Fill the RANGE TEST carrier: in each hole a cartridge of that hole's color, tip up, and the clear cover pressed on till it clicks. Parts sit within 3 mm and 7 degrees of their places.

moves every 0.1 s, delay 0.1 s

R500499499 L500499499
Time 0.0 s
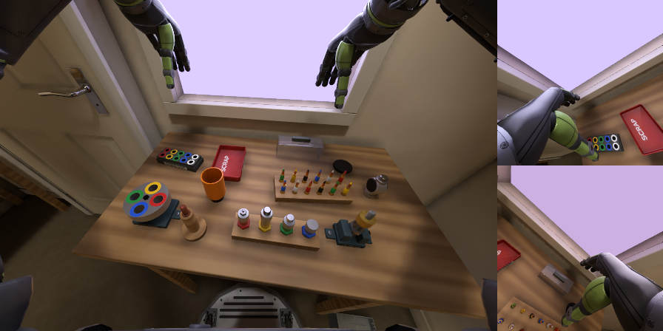C545 R546537346500600500500500600096t515488623i521606624m504606625r487607622l472604602e607522289 L460531359500600500500500400096t515512623i521394624m504394625r487393622l472396602e405521296

Lm500502500
Li498500500m500519499r500511501l500502501
Li496500500m500544485r500542494l502524507
Li495500500m501556462r502564467l506554496
Lm502543456r503553448l507562468
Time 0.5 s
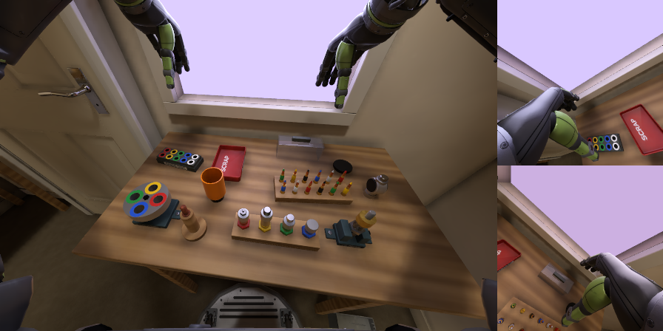C545 R546537346500600500500500600096t515488623i521606624m504606625r487607622l472604602e607522289 L460531359500600500500500400087t515512623i518395624m504426618r487420621l473409608e405521296

Li498500500m502519467r502525453l504540454
Ll502513464
Lm501502493r500500492
Lt500499500i499501500m500501496r500500497l501499493
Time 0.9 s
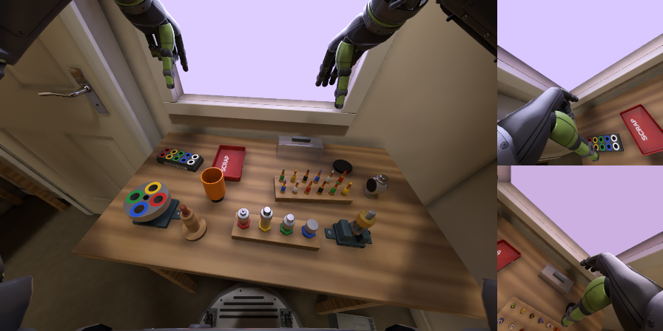C545 R546537346500600500500500600096t515488623i521606624m504606625r487607622l472604602e607522289 L460531359500600500500500400072t515512623i516395624m506456578r490460568l478461564e405521296

R504499498 L504500497500501500500t500489501i499511501m500500497
R511499496 L510502495500503500500t500488501l500500497
R522499493 L520505492500505500500t500485501i500515501
R533499491 L530508489500508500500t499487500i500513500
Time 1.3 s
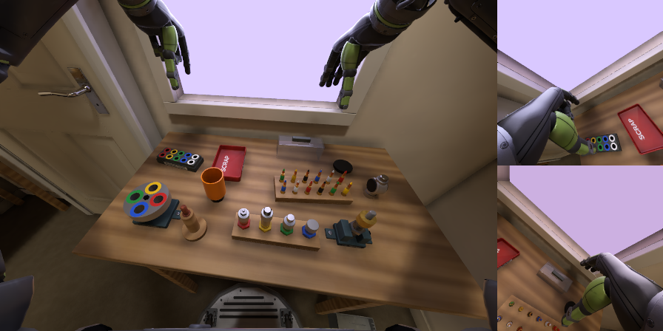C545 R549537346500600500500500600096t515488623i521606624m504606625r487607622l472604602e608523288 L463532358500600500497500400056t515502624i515405625m506456575r490460567l479461560e405521296

R543499490 L539510486500510500500t499487500i500513500
R549499488 L544512485500512500500t500487500i500512500
R551499487 L547514484500513500500t500488500i500512500e518501510
R550499487 L547515483500513499500t500490500i500512500
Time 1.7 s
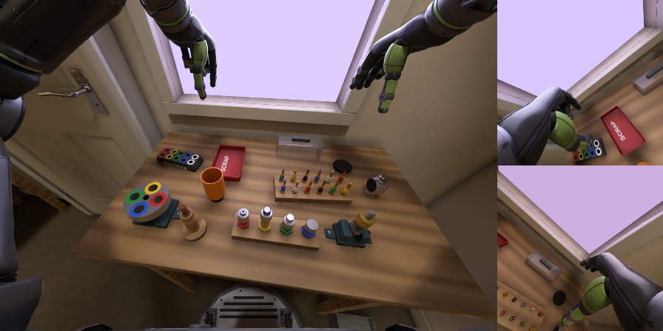C545 R571537341500600500500500600096t515488623i521606624m504606625r487607622l472604602e621530275 L483538351499600500478500402030t515485624i515423625m506456575r490460567l478461560e412522301

R545499489 L546514483500512499500t500491500i500512500
R537499491 L546514484500512499500t500491500i500505500
R527498493 L545515484500513500500t500491500i500505500
R517498495 L545516484500513500500t501495499i501507499m500500499r500500499
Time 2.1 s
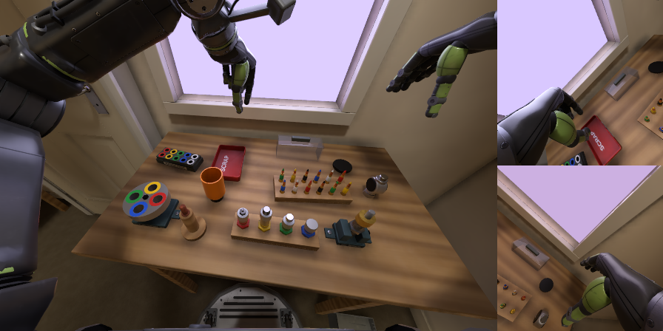C545 R587537337500600500500500600096t515488623i521606624m504606625r487607622l472604602e626534268 L501544345500600500462500407016t515475624i515433625m506456575r490460567l478461560e420523305

R509499497 L545516484500512499500t502480493i504525492m500500497r500500497l501500498e528503509
L545516484500512499500t501492498i501508498m500500499r500500499l501500500
L545516483500513499500t502480493i503516493m500500498r500499498l501499498
L545517483500513499500t500503502i499494502m500500501r500500501l500500501
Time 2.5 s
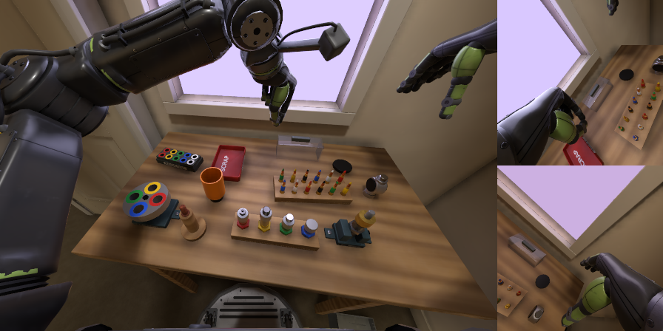C545 R591537336500600500500500600096t515488623i521606624m504606625r487607622l472604602e627535265 L521552338500600500445500416000t516462621i517448622m506456573r490460565l479461559e432525310

L544518484500512500500t499510504i498488504m500500502r500500501
L544519484501512500500t499511504m500500502
L543520485501512499500e533508502
L541521485500511499500e530496497
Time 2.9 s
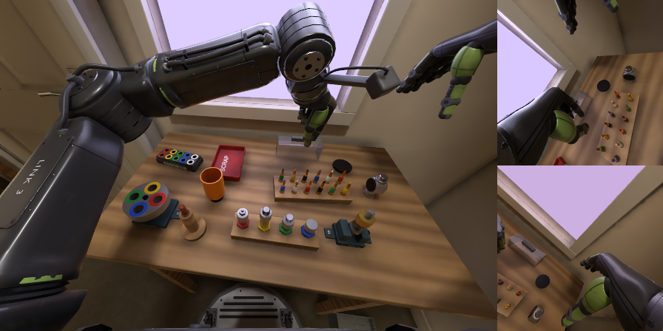C545 R591537336500600500500500600096t515488623i521606624m504606625r487607622l472604602e627535265 L543562331499600500429500430008t515470625i516437625m506456574r490460566l479461559e450530312

L536521486500510499500e526490494
L528521489500508499500e522497496
L517518493500505499500
L507515497
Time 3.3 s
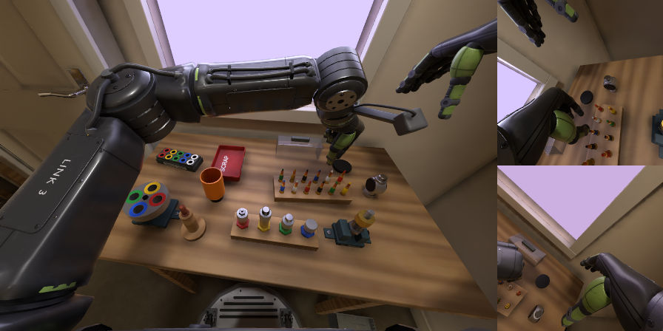C545 R590537336500600500500500600096t515488623i521606624m504606625r487607622l472604602e627535265 L556570327499600500421499438009t515470625i516436626m506456574r490460566l479461559e458528311

L501509498
L499503498
R499498498
hold
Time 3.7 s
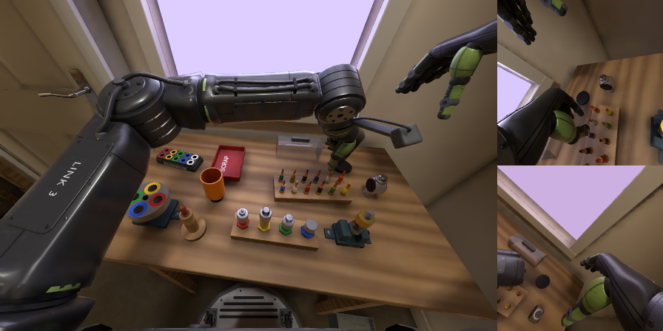C545 R590537336500600500500500600096t515488623i521606624m504606625r487607622l472604602e627535265 L557574326500600500421500439009t515470625i516436626m506456574r490460566l479461559e460531311

hold
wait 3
R498498498 L498497499
hold
hold
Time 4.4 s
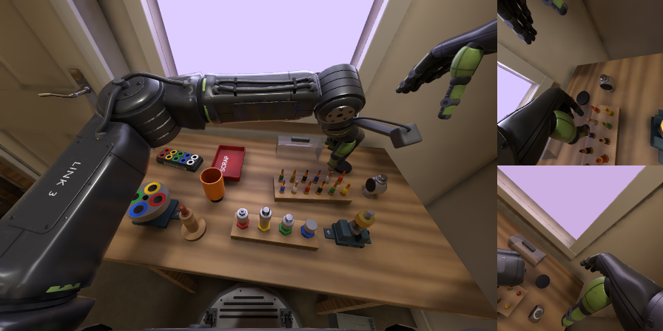C545 R590537336500600500500500600096t515488623i521606624m504606625r487607622l472604602e627535265 L557574326500600500421500439009t515470625i516436626m506456574r490460566l479461559e459531311

R498498499
L500502500
L502506503
L504513504
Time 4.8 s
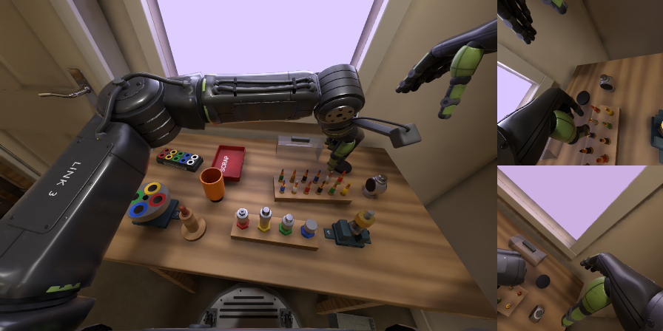C545 R590537336500600500500500600096t515488623i521606624m504606625r487607622l472604602e627535265 L557574327500600500421500439009t515470625i516436626m506456574r490460566l479461559e460531311

L504521504
L502525502
L500524500
L499519499
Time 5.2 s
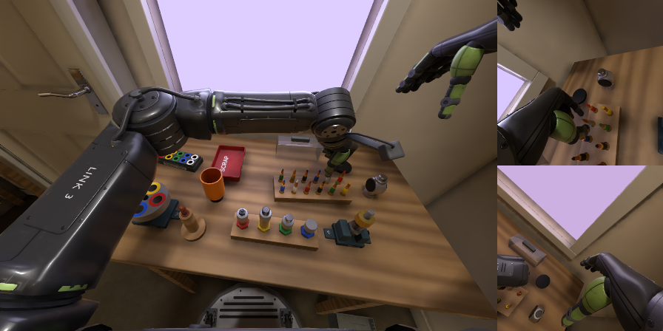C545 R590537336500600500500500600096t515488623i521606624m504606625r487607622l472604602e627535265 L559585328500600500421500439009t515470625i516436626m506456574r490460566l479461559e461537312

L499512499t500497500i500502500
L499506499t500493500i500505500
L499503499i500505500
Lt500494500i501506500
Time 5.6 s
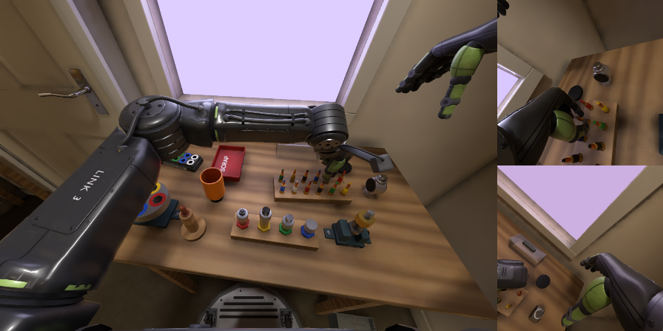C545 R590537336500600500500500600096t515488623i521606624m504606625r487607622l472604602e627535265 L559589328500600500421500439004t515466625i516439626m506456574r490460566l479461559e461539313

Lt500496500
Lt500495498i501505498m500500499r500500499l500500499
Lm500500497r500500497l500499498
Lt500492498i500507498l501500497
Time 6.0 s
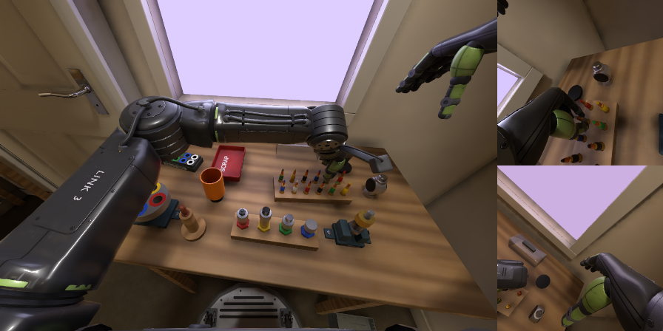C545 R590537336500600500500500600096t515488623i521606624m504606625r487607622l472604602e627535265 L559589328500600500421500439001t515464625i516441625m506456573r490460565l478461559e461540313

L499494499i501507499m500500497r500500497l501500497
L499487499m500500497r500499498l501500498
L499477499
L499468499
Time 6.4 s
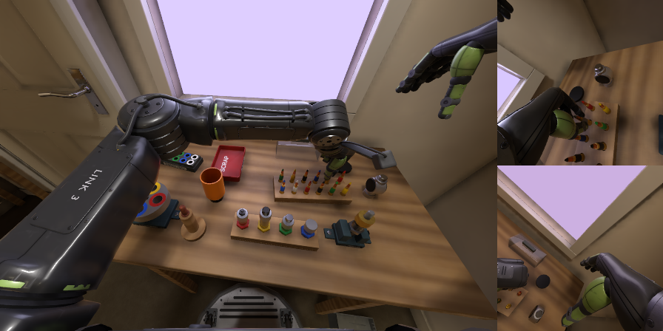C545 R590537336500600500500500600096t515488623i521606624m504606625r487607622l472604602e627535265 L559586328500600500421500439000t514464625i516441626m506456570r490460562l479461556e461539313

L494465500
L487467501e491481497
L475471504e479480498
L463476505e468486500
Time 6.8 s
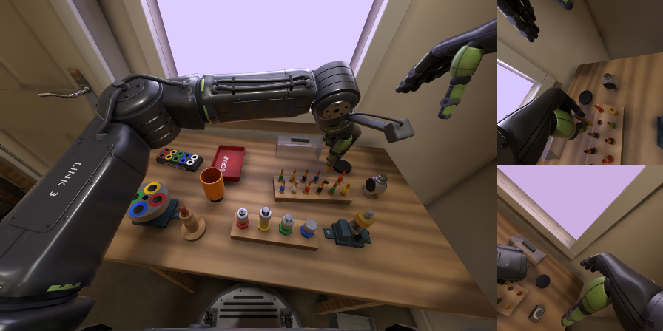C545 R590537336500600500500500600096t515488623i521606624m504606625r487607622l472604602e627535265 L555572329500600500421500439000t514464625i516441626m507456569r490459562l479460556e459532312

L454481507t502493498m500500499r500499499l500499499e458491500
L450486508
L449489508
L450492508500500500500
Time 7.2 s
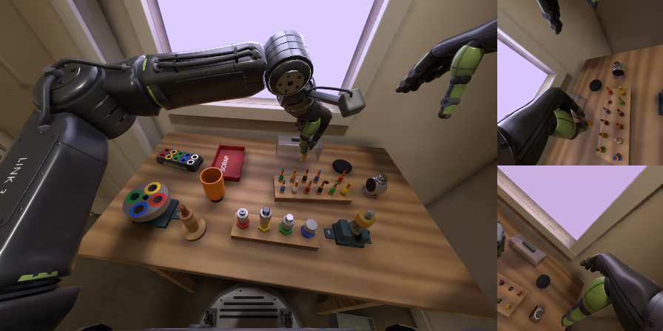C545 R590537336500600500500500600096t515488623i521606624m504606625r487607622l472604602e627535265 L532564333500600500421501439000t514463625i516441626m507456568r490458561l479459555e437528311

L449494508
L448496509500500500500e455506490
L449497509e458507488
L449498508e460509486
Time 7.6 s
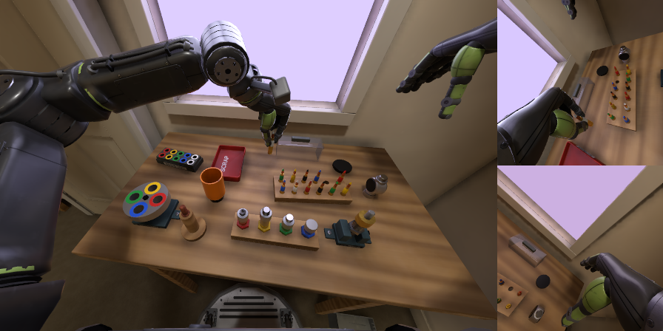C545 R590537336500600500500500600096t515488623i521606624m504606625r487607622l472604602e627535265 L510563337501600501421501439000t514463625i516441626m507456568r490458561l479459555e417531307

L449500508500501500500e459511483
L449501509
L449502509500500500500
L449503508t503494498
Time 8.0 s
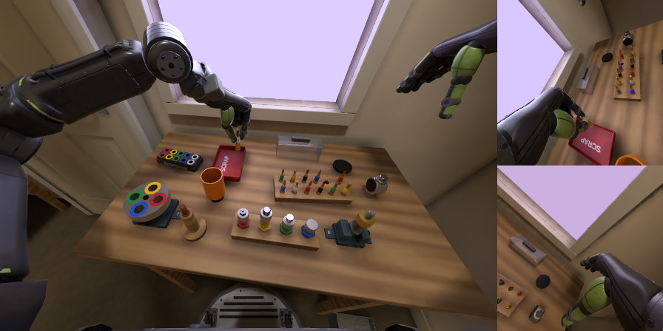C545 R590537336500600500500500600096t515488623i521606624m504606625r487607622l472604602e627535265 L488563342502600501420502439000t514463625i516441626m507456568r490458561l479459555e400536299

L449505508500500500500
L450508508e471512476
L451511508e474511476
L453514508500500500500e477513477
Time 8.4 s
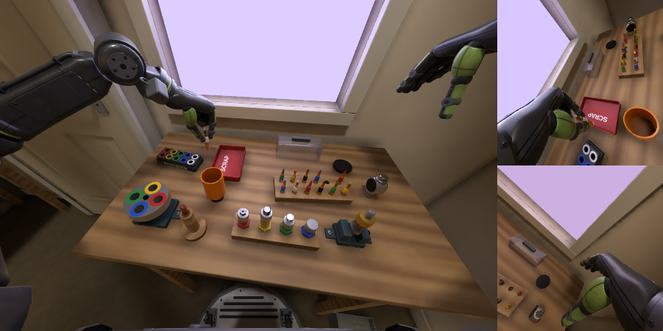C545 R591537336500600500500500600096t515488623i521606624m504606625r487607622l472604602e627535265 L467567345502600501420502439000t516464625i516441626m507456568r490458561l479459555e387542289

L460518507
L470521504
R500499499 L483520502
L493516500
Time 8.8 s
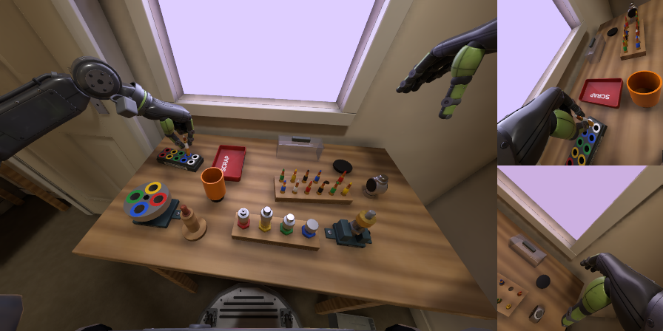C545 R591537336500600500500500600096t515488623i521606624m504606625r487607622l472604602e628535265 L454575348502600501420502439000t516464625i516441626m507456568r490458561l479459555e382546283

L499510499
hold
Lt500493498
hold
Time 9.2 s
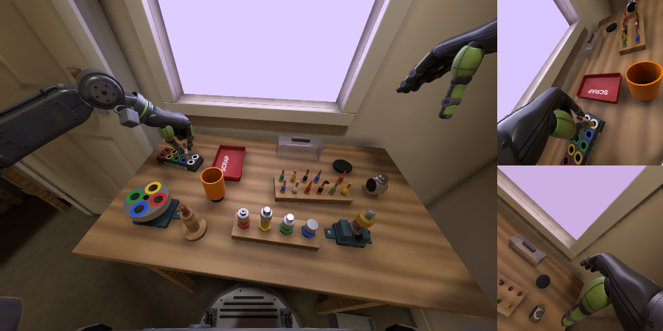C545 R591537336500600500500500600096t515488623i521606624m504606625r487607622l472604602e627535265 L453579348502600501420502439000t516464625i516441626m507456568r490458561l479459555e381548282

hold
hold
hold
L500499499
L501499499
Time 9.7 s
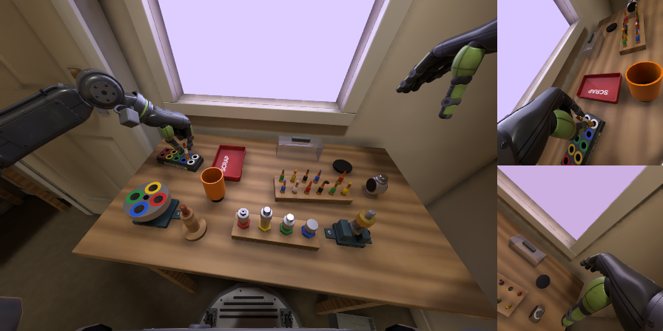C545 R591537336500600500500500600096t515488623i521606624m504606625r487607622l472604602e628535265 L453579348502600501420502439000t515464625i516441626m507456568r490458561l479459555e381548282

hold
hold
hold
L500501500
L502503502
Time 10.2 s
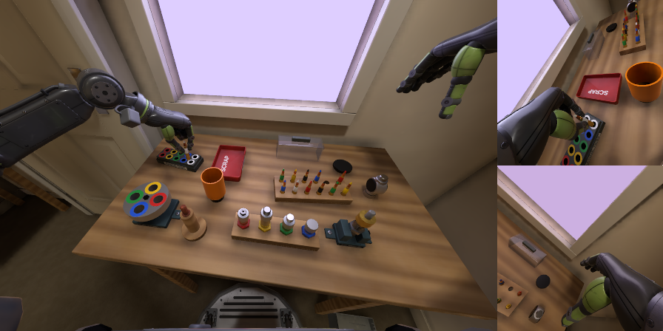C545 R591537336500600500500500600096t515488623i521606624m504606625r487607622l472604602e628535265 L453579348502600501420502439000t515464625i516441626m507456568r490458561l479459555e381549282

L503506503
L502507501
L500505500
hold
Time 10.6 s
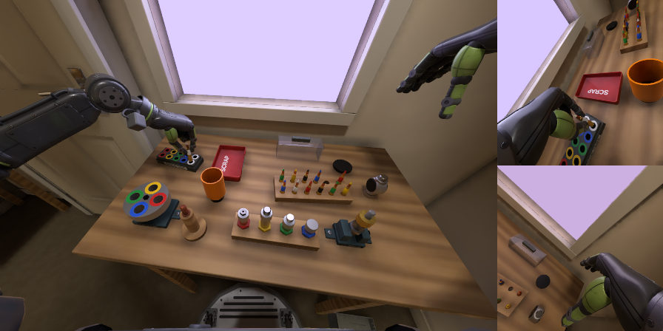C545 R591537336500600500500500600096t515488623i521606624m504606625r487607622l472604602e627535265 L454582349502600501420502439000t515464625i516441626m507456568r490458561l479459555e382549283

hold
L500499498
hold
hold
hold
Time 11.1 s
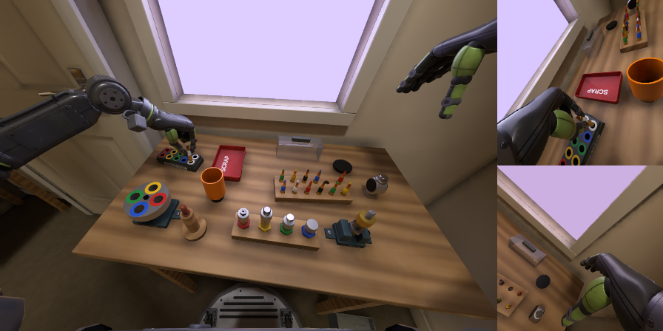C545 R591537336500600500500500600096t515488623i521606624m504606625r487607622l472604602e627535265 L454582349502600501420502439000t515464625i516441626m507456568r490458561l479459555e382550283

hold
L499499498
L499500498
L499501499
L500502499
L500503500
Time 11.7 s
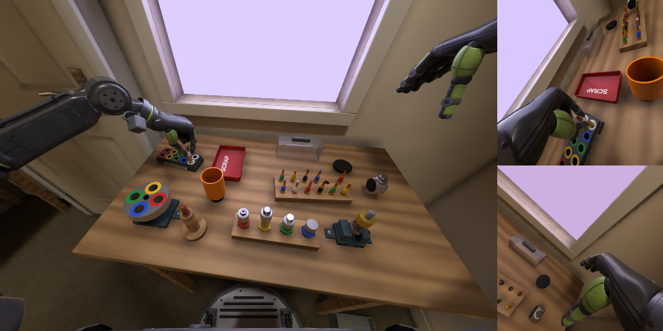C545 R591537336500600500500500600096t515488623i521606624m504606625r487607622l472604602e628535265 L454583349502600501420502439000t515464625i516441626m507456568r490458561l479459555e381550282

L499503500501500499500
L500499499500500500500
L500498498
hold
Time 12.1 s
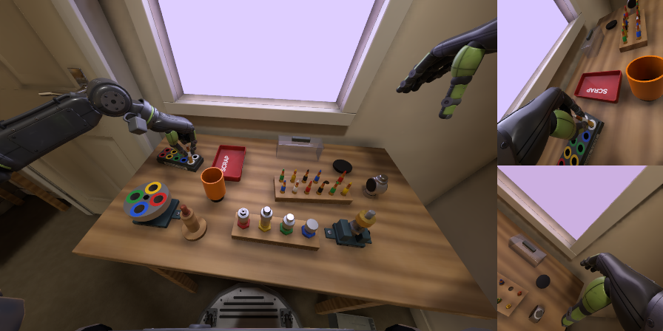C545 R591537336500600500500500600096t515488623i521606624m504606625r487607622l472604602e628535265 L454583349502600501420502439000t515464625i516441626m507456568r490458561l479459555e382550283

hold
hold
hold
L499497500
L499495500
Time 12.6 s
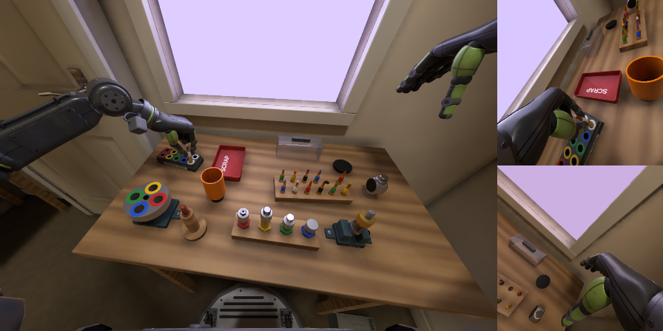C545 R591537336500600500500500600096t515488623i521606624m504606625r487607622l472604602e627535265 L454583349502600501420502439000t515464625i516441626m507456568r490458561l479459555e382550283

L500495500
L500497499
hold
hold
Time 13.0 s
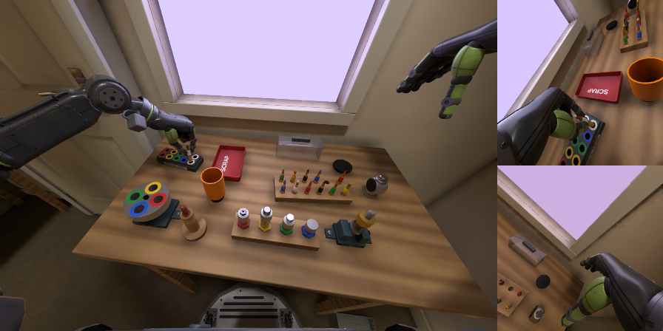C545 R591537336500600500500500600096t515488623i521606624m504606625r487607622l472604602e627535265 L454582349502600501420502439000t515464625i516441626m507456568r490458561l479459555e382550283

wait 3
L500500498
L500501498
L500502499
L500502500
L499503500
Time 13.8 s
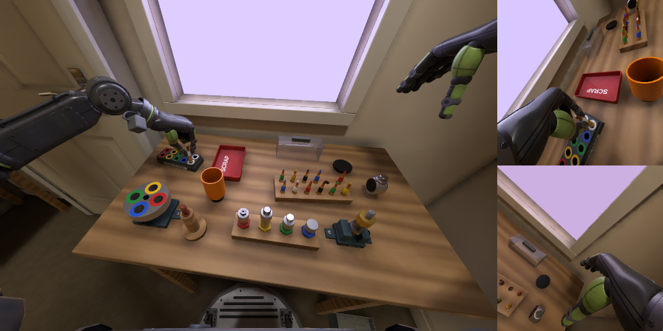C545 R591537336500600500500500600096t515488623i521606624m504606625r487607622l472604602e627535265 L454583349502600501420502439000t515464625i516441626m507456568r490458561l479459555e382550283

L499503498502500499500
L498504497503500498500
L498504497503500498500
L498504498502500498500
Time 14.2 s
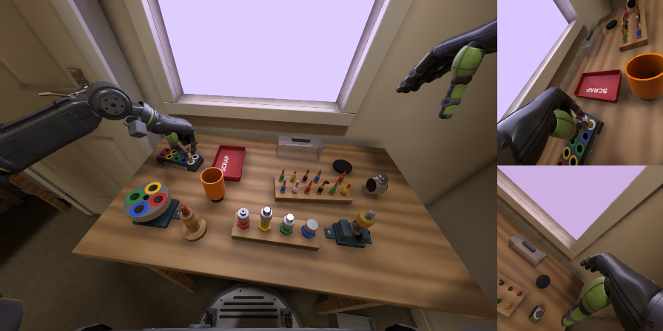C545 R591537336500600500500500600096t515488623i521606624m504606625r487607622l472604602e627535265 L454585349503600503420504440000t515464625i516441626m507456568r490458561l479459555e380551281

L499503499
L500504499501500499500
L500504499
L499504499
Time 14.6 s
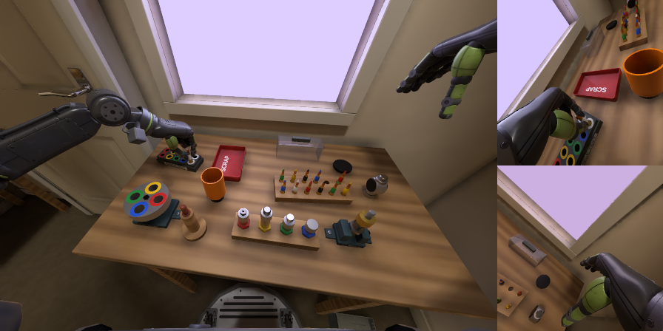C545 R591537336500600500500500600096t515488623i521606624m504606625r487607622l472604602e627535265 L454587349506600505421508440000t515464625i516441626m507456568r490458561l479459555e379553279

L499504499
L500503499
L500501499
hold
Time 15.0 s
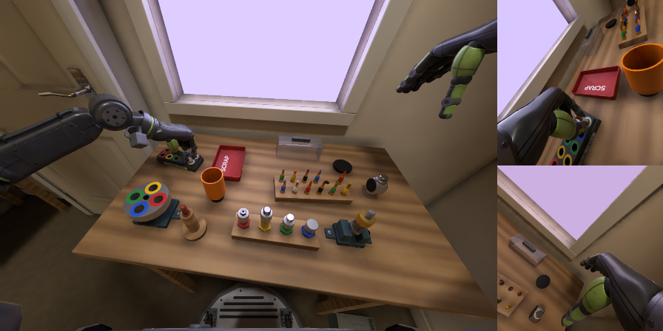C545 R591537336500600500500500600096t515488623i521606624m504606625r487607622l472604602e628535265 L454589349506600505421508440000t515464625i516441626m507456568r490458561l479459555e379553279

hold
Lt500494498i500506498
Lt500498499i500502499
L499500499t500501500i500499500
L499499499t500503500i500497500
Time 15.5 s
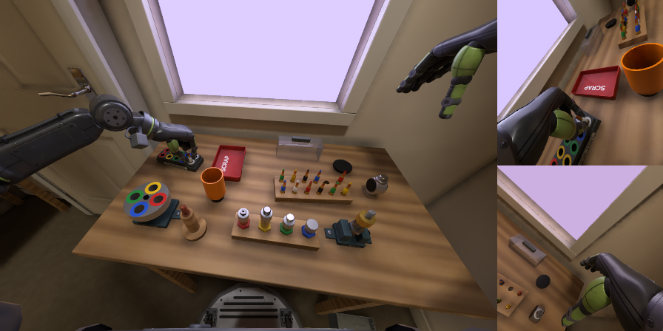C545 R591537336500600500500500600096t515488623i521606624m504606625r487607622l472604602e628535265 L454589349506600505421508440000t515464625i516441626m507456568r490458561l479459555e379553279

L500497499t501505500i500495500
L500491499t500507499i499493499m500500502r500500502l500500502
L500484499t500504500i499496500m500501503
L501476499t500502500i499499500m500501504
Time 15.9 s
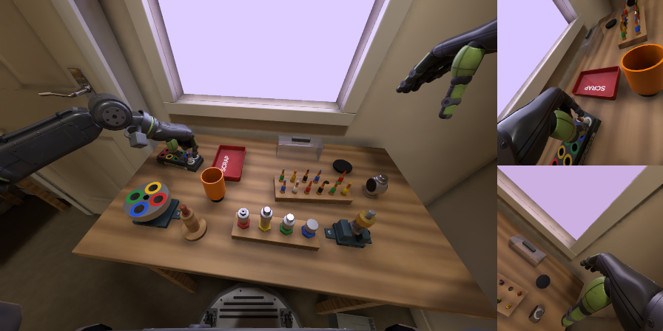C545 R591537336500600500500500600096t515488623i521606624m504606625r487607622l472604602e628535265 L454587349506600505421508440009t515470624i516435626m507456569r490459562l479459556e379553279

L503472499i500501500m500501503r500500502l500500502
L514474496m500500502
L527477494m500499502r500500502
L540482491499500501500l500501501
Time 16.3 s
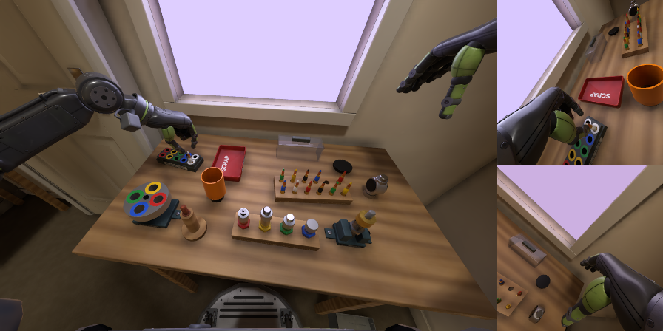C545 R591536336500600500500500600096t515488623i521606624m504606625r487607622l472604602e628535265 L458576348506600505421508440009t515471625i515436626m507457573r490459564l478459558e383549284

L549485489r500501501
L553488489499500501500r500501501
L553491489l501501501
L552493488499500501500
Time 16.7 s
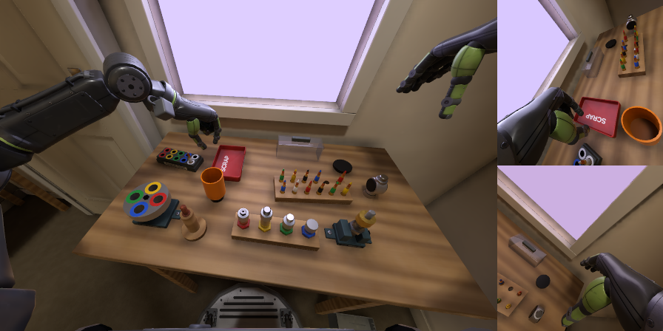C545 R591537336500600500500500600096t515488623i521606624m504606625r487607622l472604602e627535265 L479570344504600504421505440010t515471625i515436626m507456574r490459565l478460559e394544296

L552494488
L553495488
L553496488500500500500
L552497488499500501500
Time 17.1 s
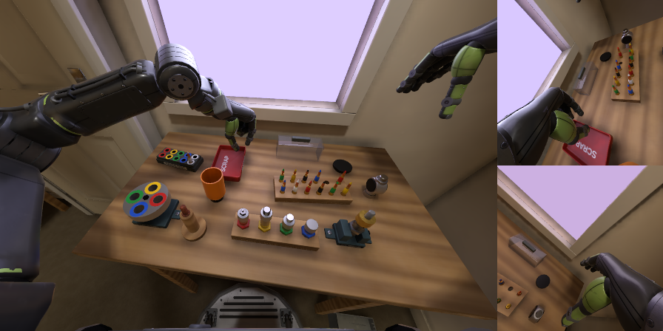C545 R591537336500600500500500600096t515488623i521606624m504606625r487607622l472604602e627535265 L500569339503600503420504440010t515471625i515436626m507456574r490460566l479461560e407541304

L552499488
L552501488
L552502488500500500500
L551504489499500501500
